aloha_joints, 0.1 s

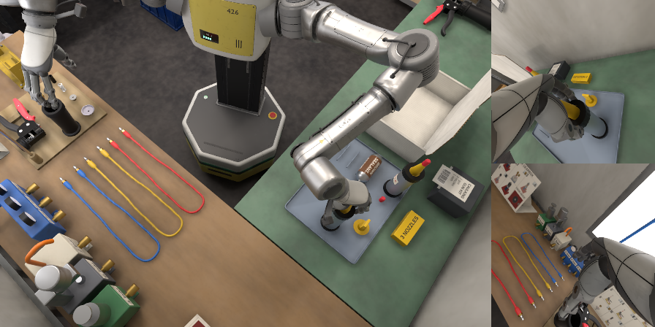R joints 75 76 -28 108 -99 101 -135, 541 -282 357, 0 0 -100, 100 0 0, 104, tips 9 -10 133, 25 112 135, 7 113 135, -11 113 131. L joints 107 79 -116 107 90 -98 153, 572 510 161, 0 0 -100, 37 -93 0, 50, tips 13 -17 134, 26 -84 135, 7 -83 135, -11 -45 63. Torso joints 572. Base. Camera 914 295 1057, -40 -9 -91, -29 96 3
[1.859, 1.377, -2.027, 1.864, 1.575, -1.716, 2.663, 0.49, 0.013, -0.017, 0.134, 0.026, -0.084, 0.135, 0.007, -0.083, 0.135, -0.011, -0.045, 0.063, 1.302, 1.333, -0.490, 1.882, -1.721, 1.760, -2.360, 1.00, 0.009, -0.010, 0.133, 0.025, 0.112, 0.135, 0.007, 0.113, 0.135, -0.011, 0.113, 0.131, 0.572, 0.000, 0.000, 0.000]

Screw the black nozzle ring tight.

[1.861, 1.491, -2.063, 2.033, 1.303, -1.549, 2.343, 0.34, 0.016, -0.049, 0.126, 0.024, -0.066, 0.132, 0.007, -0.068, 0.131, -0.011, -0.045, 0.061, 1.311, 1.327, -0.494, 1.873, -1.723, 1.766, -2.363, 1.00, 0.009, -0.010, 0.133, 0.025, 0.112, 0.135, 0.007, 0.113, 0.135, -0.011, 0.113, 0.131, 0.569, 0.000, 0.000, 0.000]
